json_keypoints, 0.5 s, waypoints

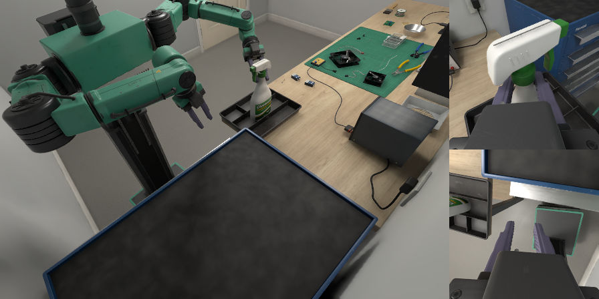R 358 99 243, 5 26 -97, -5 -96 -26, 30. L 329 434 203, 75 -51 -43, -56 -83 0, 31. Camera 812 -232 752, -48 43 -76, 73 68 -9
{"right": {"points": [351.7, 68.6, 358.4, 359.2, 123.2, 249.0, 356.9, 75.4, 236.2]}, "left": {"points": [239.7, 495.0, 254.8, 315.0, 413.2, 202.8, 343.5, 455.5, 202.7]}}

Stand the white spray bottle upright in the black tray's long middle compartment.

{"right": {"points": [351.3, 68.2, 358.6, 358.8, 122.8, 249.1, 356.5, 75.0, 236.3]}, "left": {"points": [238.6, 494.7, 251.1, 310.0, 407.0, 199.3, 346.5, 460.9, 199.2]}}
